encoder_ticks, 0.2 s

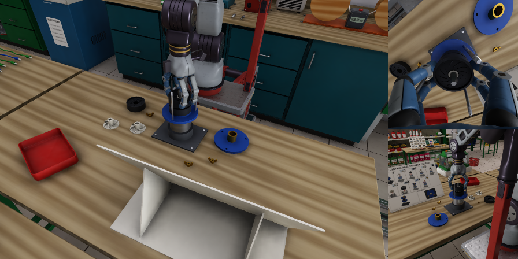R joints -9 1 127 0 52 -51, 670 59 163, 1 0 -100, 50 87 0, 61, tips 19 -38 146, 18 39 146, -18 39 146, -18 -38 146. Torso joints 329. Base. Camera 1255 375 611, -68 -30 -66, -43 90 3
1942,2054,3495,2045,2640,1471,61,19,-38,146,18,39,146,-18,39,146,-18,-38,146,329,0,0,2048

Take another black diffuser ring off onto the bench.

1942,2034,3471,2046,2684,1471,46,18,-21,143,18,14,141,-18,14,141,-18,-13,141,329,0,0,2048
